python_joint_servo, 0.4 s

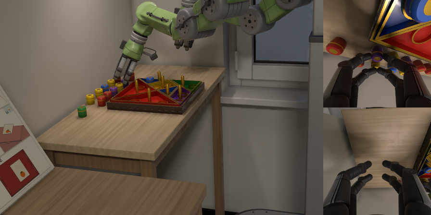R joints 23 -27 70 77 127 145 11, 445 -337 853, 17 0 -98, 0 100 0, 24, tips 18 -20 146, 18 20 146, -18 20 146, -18 -20 146. L joints -40 40 9 44 125 97 125, 623 -125 777, 44 18 -88, -39 92 0, 22, tips 18 19 146, 18 -19 146, -18 -7 142, -18 8 143. Torso joints 641. Base. Camera -202 1566 1340, 35 -87 -34, -94 -35 -6
right.servo_j([0.410, -0.463, 1.214, 1.351, 2.217, 2.522, 0.191])
right.gripper.move(0.024)
right.move_thumb(0.018, -0.020, 0.146)
right.move_index(0.018, 0.020, 0.146)
right.move_middle(-0.018, 0.020, 0.146)
right.move_ring(-0.018, -0.020, 0.146)
left.servo_j([-0.704, 0.700, 0.160, 0.776, 2.189, 1.691, 2.180])
left.gripper.move(0.022)
left.move_thumb(0.018, 0.019, 0.146)
left.move_index(0.018, -0.019, 0.146)
left.move_middle(-0.018, -0.007, 0.142)
left.move_ring(-0.018, 0.008, 0.143)
torso.move(0.641)
base.move(0.000, 0.000, 0.000)

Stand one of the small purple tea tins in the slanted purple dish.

right.servo_j([0.409, -0.463, 1.215, 1.352, 2.217, 2.522, 0.191])
right.move_middle(-0.018, 0.019, 0.147)
right.move_ring(-0.018, -0.019, 0.147)
left.servo_j([-0.706, 0.675, 0.211, 0.812, 2.147, 1.783, 2.134])
left.gripper.move(0.007)
left.move_thumb(0.018, 0.009, 0.143)
left.move_index(0.018, -0.006, 0.142)
left.move_middle(-0.018, -0.006, 0.142)
left.move_ring(-0.018, 0.006, 0.142)
